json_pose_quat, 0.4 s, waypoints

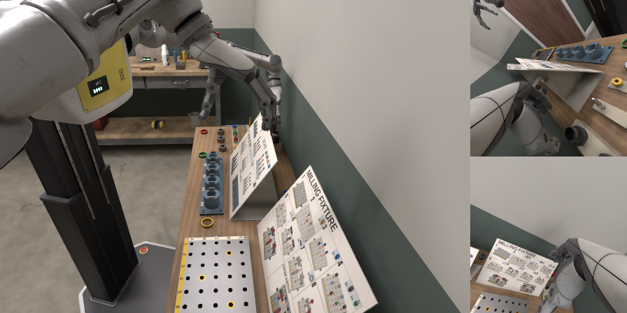R 536 -172 519, 0 0 -100, 100 0 0, 104, tips 9 -10 133, 25 112 135, 7 113 135, -11 113 131. L 555 554 181, 25 0 -97, 0 100 0, 57, tips 13 -14 134, 25 -87 136, 7 -88 136, -11 -88 132. Base. Camera 646 -632 735, -20 81 -55, 97 24 0
{"right": {"position": [0.536, -0.172, 0.519], "rotation": [0.000, 0.707, 0.707, -0.002], "gripper": 0.104, "thumb": [0.009, -0.010, 0.133], "index": [0.025, 0.112, 0.135], "middle": [0.007, 0.113, 0.135], "ring": [-0.011, 0.113, 0.131]}, "left": {"position": [0.555, 0.554, 0.181], "rotation": [0.125, -0.001, 0.992, -0.001], "gripper": 0.057, "thumb": [0.013, -0.014, 0.134], "index": [0.025, -0.087, 0.136], "middle": [0.007, -0.088, 0.136], "ring": [-0.011, -0.088, 0.132]}, "base": [0.000, 0.000, 0.000]}

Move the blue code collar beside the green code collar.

{"right": {"position": [0.535, -0.172, 0.520], "rotation": [0.000, 0.707, 0.707, -0.001]}, "left": {"position": [0.621, 0.424, 0.106], "rotation": [0.191, 0.051, 0.980, 0.034], "index": [0.025, -0.088, 0.136], "ring": [-0.011, -0.089, 0.132]}}
